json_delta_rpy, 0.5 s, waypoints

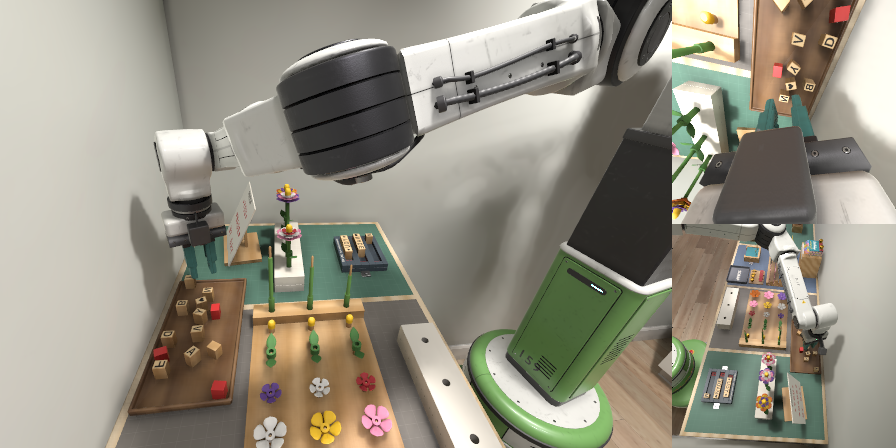R 836 -224 117, -1 1 -100, 98 19 -1, 23. Base. Camera 798 305 508, -35 -79 -49, -93 36 8

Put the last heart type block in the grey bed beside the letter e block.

{"arm": {"position": {"x": 12.0, "y": 1.5, "z": -80.9}, "rotation": {"roll": -0.7, "pitch": -0.8, "yaw": 0.6}}}
